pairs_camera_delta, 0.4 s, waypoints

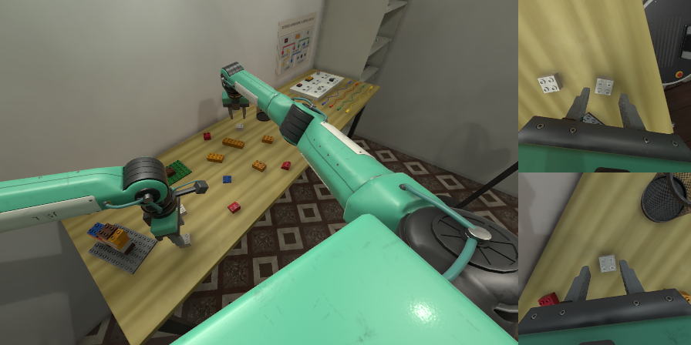R -99 -265 898, -1 47 88, 100 -3 3, 48. L -214 159 515, 0 69 73, 27 70 -66, 48. Base. Camera 554, 0 -68 -74

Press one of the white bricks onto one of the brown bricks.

R: position x=-2 y=+1 z=-1 | L: position x=-2 y=+2 z=+1 | base forward=+0 left=+0 turn_left=+0.0
